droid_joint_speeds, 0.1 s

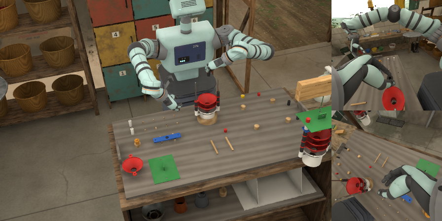R joints 122 48 -138 50 -146 -107 49, 546 -195 291, -70 53 -48, 65 21 -73, 18, tips 13 24 105, 20 54 105, 5 55 105. L joints 88 44 -44 88 157 -98 36, 406 6 333, -57 -16 -80, -26 97 -1, 6, tips 11 -23 104, 14 -47 105, 6 -38 56. Torso joints 270. Base. Camera 1873 -493 1306, -78 14 -62, 24 97 -8

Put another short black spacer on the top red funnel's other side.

[0.01, 0.00, 0.00, 0.01, 0.00, 0.01, 0.00, 0.77, 0.000, 0.000, 0.000, 0.000, 0.000, 0.000, 0.000, 0.000, 0.000, 0.22, -0.51, -0.14, -0.32, -0.32, 0.23, 0.02, 1.00, 0.000, 0.000, 0.000, 0.000, 0.000, 0.000, 0.000, 0.000, 0.000, 0.000, 0.000, 0.000, 0.00]
